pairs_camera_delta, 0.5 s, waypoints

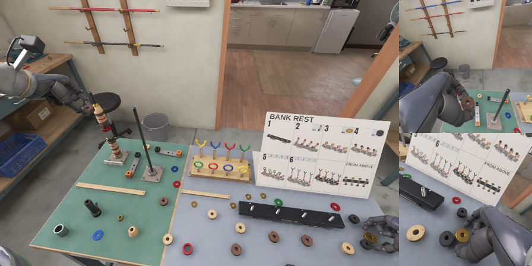R 563 337 591, -33 69 64, 4 -67 74, 27, tips 16 17 124, 15 76 125, 6 44 74, -10 40 66, -21 39 59. L -317 -73 510, 45 56 70, 30 64 -71, 16, tips 15 -25 125, 15 -66 125, 6 -45 62, -10 -43 56, -22 -42 51. Base. Head 8 42. Camera 660, 0 -74 -67

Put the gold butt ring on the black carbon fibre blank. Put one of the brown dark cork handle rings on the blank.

R: position x=-1 y=+1 z=+0 rotation rx=+1.4 ry=+0.0 rz=+0.0 grip=-20 thumb thumb_x=+0 thumb_y=+6 thumb_z=+0 index index_x=+0 index_y=-8 index_z=+1 middle middle_x=+0 middle_y=+0 middle_z=+0 ring ring_x=+0 ring_y=+0 ring_z=+0 little little_x=+1 little_y=+0 little_z=+0 | L: position x=+1 y=+0 z=+0 grip=-14 thumb thumb_x=+1 thumb_y=-13 thumb_z=-3 index index_x=+2 index_y=+12 index_z=-3 ring ring_x=+0 ring_y=+0 ring_z=+0 little little_x=+1 little_y=+1 little_z=+1 | base forward=+0 left=+0 turn_left=+0.0
